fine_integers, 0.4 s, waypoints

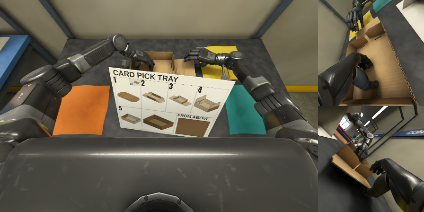R 552 -181 52, 32 63 -71, 4 74 67, 60, tips 15 9 124, 21 84 125, 4 84 125, -13 85 122, -28 87 109. L 528 83 17, 0 0 -100, -23 97 0, 50, tips 15 -13 124, 21 -78 125, 4 -79 125, -12 -80 122, -28 -82 109. Base. Head 0 66. Camera 59 -1 573, 39 0 -92, 0 -100 0
55197,-18075,5173,2162,26540,10134,6042,1516,867,12442,2085,8422,12539,410,8396,12506,-1254,8546,12202,-2766,8658,10917,52751,8343,1708,-3572,31164,47,5021,1498,-1335,12432,2100,-7841,12476,408,-7872,12482,-1210,-8017,12192,-2776,-8237,10928,0,0,0,8,11519

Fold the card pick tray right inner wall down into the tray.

55213,-18045,5200,2166,26559,10115,5853,1563,980,12441,2085,8412,12540,414,8371,12526,-1258,8526,12201,-2792,8710,10920,52580,8548,348,-3564,31206,92,5012,1514,-1460,12487,2112,-8095,12589,417,-8031,12586,-1213,-7998,12190,-2732,-8274,10896,13,-3,1,11,11515
